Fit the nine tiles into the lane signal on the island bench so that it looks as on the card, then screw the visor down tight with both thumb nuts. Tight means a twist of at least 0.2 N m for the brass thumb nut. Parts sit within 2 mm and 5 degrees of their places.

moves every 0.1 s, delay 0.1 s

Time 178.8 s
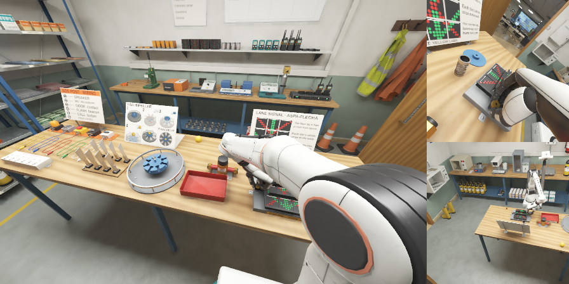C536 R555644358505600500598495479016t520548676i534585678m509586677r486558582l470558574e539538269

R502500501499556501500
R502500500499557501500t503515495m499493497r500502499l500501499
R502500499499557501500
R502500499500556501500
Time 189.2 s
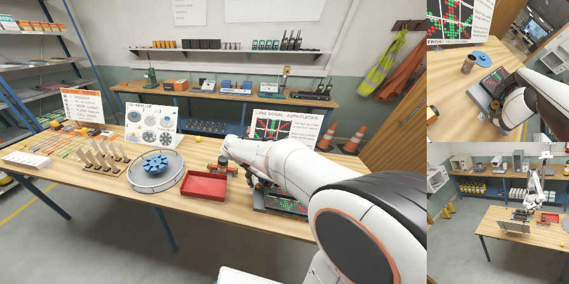C536 R555644358505600500599496513040t522536676i534597678m509597678r486557592l469556582e542536259

R501500498501454500500t500510500i500489500m500489500
R501499498501464500500t500511500i500488500m500488500
R501499498501482500500t500509500i500495500m500495500
Rt500503500i500496500m500500499
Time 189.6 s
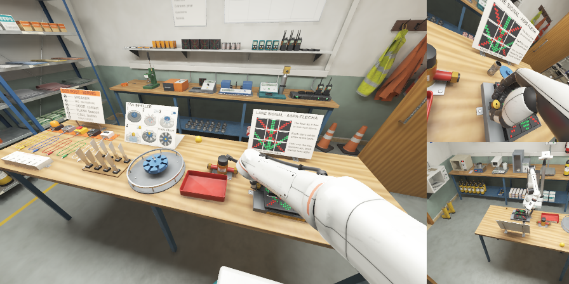C536 R555645358503600502570496571021t522545676i534588678m509588678r486557594l470555584e546535239

R500499500501499499500t500502499i499498499m500496498
Rt500507497i499495498m499493497r500500496l500501497
Rt500510496i499495498m499492497l501501496
R500499499501508500500t500511497r500500496
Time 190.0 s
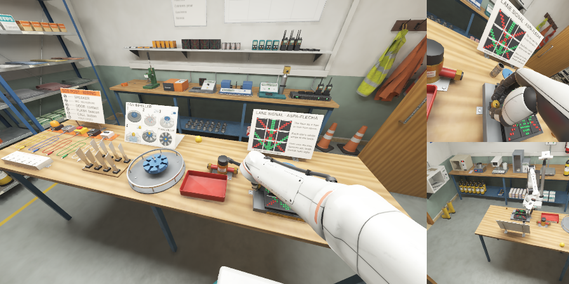C536 R555645358504600503567495574018t522546676i533585678m509587678r486557593l470555583e546535237

R500499500500525500500m500493498r500500496l501501496
R500499501500540500500i499495499r500500496
R500499501500547500500t501512497i499494499m500493498r500501496l500501497
R500499501499551499500t502515495i499493498m500492497r500501496l500501497
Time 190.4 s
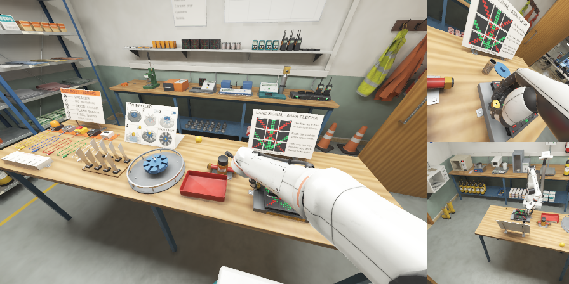C536 R555645358504600503588495548016t521547676i534584677m509585678r486557587l470557578e545535246

R500500501499553499500r499501496l500501497
R500500501499555500500r499501496l500501497
R500500501499556501500i498494498l500501497
R501500501499556501500r500502498l500501498
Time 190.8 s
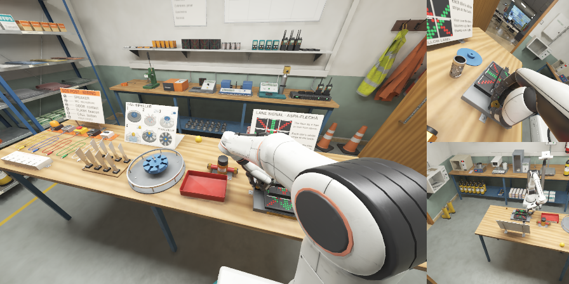C536 R555645358506600500595495470015t521548676i534584678m509585678r486558582l470558574e539539272

R501500501499556501500
R501500500499556501500
R501500500499557501500t501514496i498492497r499502499
R501500500500556501500
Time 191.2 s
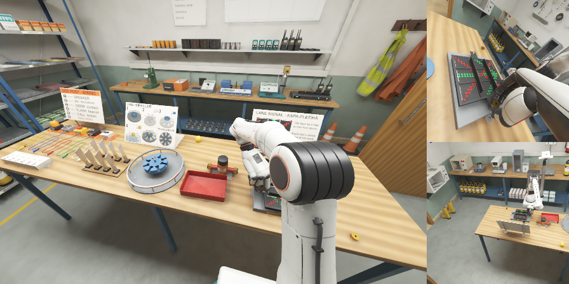C536 R555645358503600495540495408015t522548676i534585678m509585678r486560580l469559572e541548293

R501500499501554501500
R501499498501552501500
R501499498501550502500
R500499498501542502500t500509497i499495498m500495498
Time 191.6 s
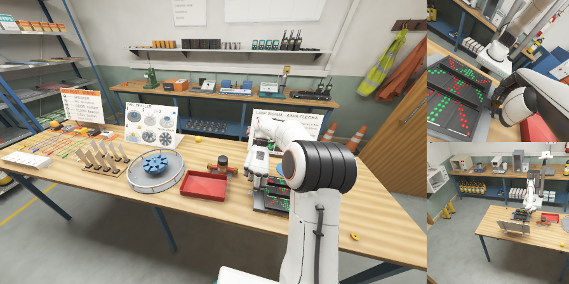C536 R555645358500600494459495409015t522548676i534584678m509585677r485561580l469559572e551551297

R500498498502523501500t500502500i500499500m500499500
R499497499502501501500t500499500i500501500m500501500
R499497500501476501500i500502500m500502500
R499498500501458501500t500499500i500502500m500503500
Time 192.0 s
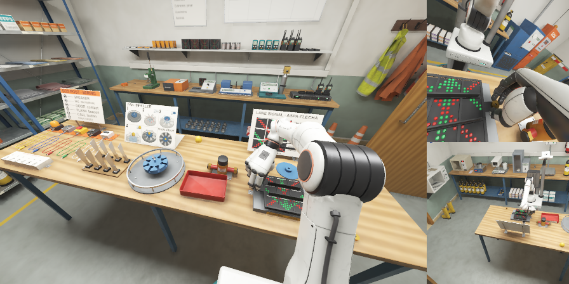C536 R555644358497600495429495430018t522546676i534585678m509585678r485561580l469559572e555549294

R498499500500449500500i500502500m500503500
R499500499500445499500t499494500i500507500m500508500r500499502l500499502
R499500499500444499500t499491500i499511500m500509500r500500505l501496504
R499499499499443499500t499493500r500499506l500499506
